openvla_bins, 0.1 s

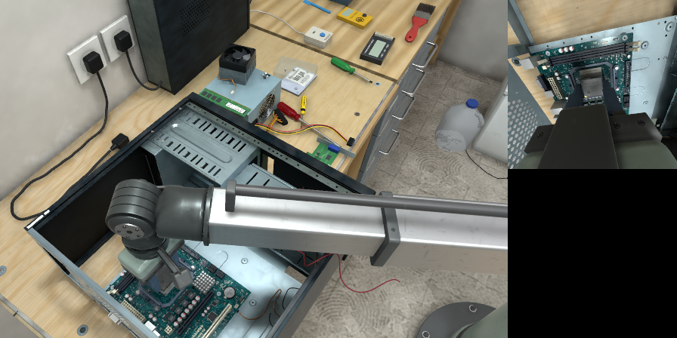R -164 188 738, -1 61 79, 59 -63 49, 37. Camera 759, 1 -61 -79

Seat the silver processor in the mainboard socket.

128 129 129 128 128 128 88
